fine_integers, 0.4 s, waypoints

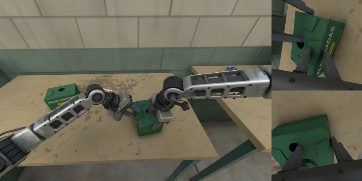R 411 -42 75, 11 20 -97, -95 -26 -16, 61. L 434 38 82, 22 -66 -72, -22 69 -69, 29. Base. Camera 124 8 488, 76 7 -65, 9 -100 0
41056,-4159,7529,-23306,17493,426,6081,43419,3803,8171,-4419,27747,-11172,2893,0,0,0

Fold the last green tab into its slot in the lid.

41067,-4134,7484,-23266,17461,473,5126,43517,3592,7057,-4422,27718,-11278,2874,3,3,1
